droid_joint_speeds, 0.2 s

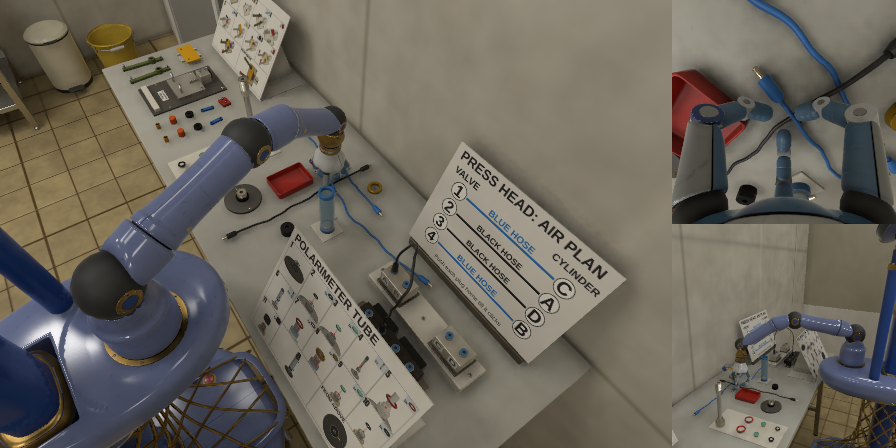R joints -16 73 5 51 1 53 93, 657 217 14, 2 11 -99, 22 -97 -10, 28, tips 0 -22 133, 19 11 133, -19 11 132. Torso joints 593. Base. Camera 154 -491 982, 35 47 -81, 80 -60 0

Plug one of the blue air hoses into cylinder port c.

[0.00, 0.09, -0.01, -0.07, 0.01, -0.02, 0.01, 0.80, 0.000, 0.000, 0.000, 0.000, 0.000, 0.000, 0.000, 0.000, 0.000, 0.000, 0.000, 0.000, 0.00]
